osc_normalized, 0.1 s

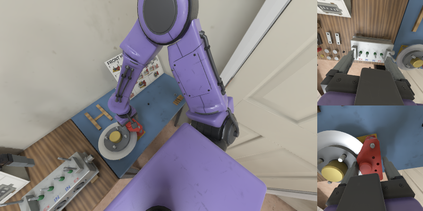R 388 -119 101, 0 0 -100, 7 -100 0, 73. L 448 286 244, 0 0 -100, 0 -100 0, 94. Base. Head -46 56. Camera 99 -51 660, 39 -40 -83, -72 -70 0

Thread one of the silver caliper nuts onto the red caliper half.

[0.000, -0.005, 0.067, 0.000, 0.000, 0.000, -0.55, 0.000, 0.000, 0.000, 0.000, 0.000, 0.000, -1.00, 0.000, 0.000, 0.000, 0.000, 0.000]
